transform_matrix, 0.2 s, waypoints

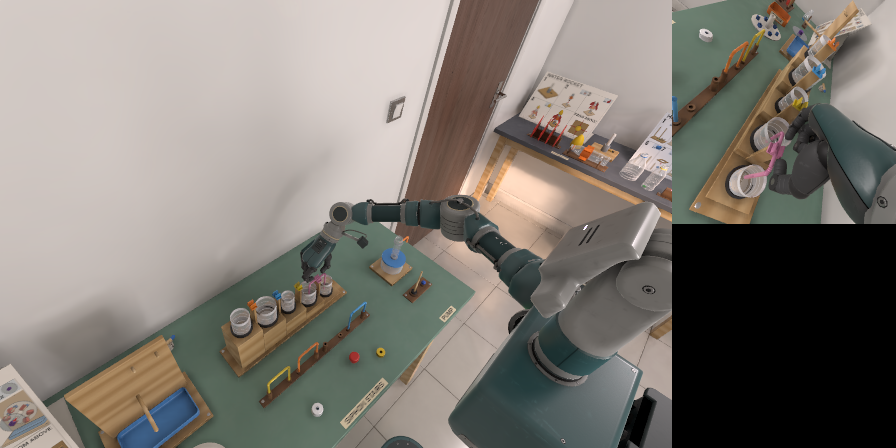R 614 -74 123, 0 1 -100, 1 100 1, 17, tips 17 24 107, 17 70 109, 6 44 74, -10 41 66, -21 39 60. Base. Camera 138 408 1005, 47 -54 -69, -70 -71 8
matrix: -1.000 0.006 0.005 0.614 0.006 1.000 0.014 -0.074 -0.005 0.014 -1.000 0.123; gripper: 0.017; thumb: 0.017 0.024 0.107; index: 0.017 0.070 0.109; middle: 0.006 0.044 0.074; ring: -0.010 0.041 0.066; little: -0.021 0.039 0.060
base: 0.000 0.000 0.000

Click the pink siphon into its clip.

matrix: -0.994 0.110 0.009 0.606 0.110 0.994 0.022 -0.061 -0.007 0.023 -1.000 0.163; gripper: 0.012; thumb: 0.018 0.029 0.106; index: 0.018 0.065 0.107; middle: 0.006 0.044 0.073; ring: -0.010 0.041 0.065; little: -0.021 0.039 0.059
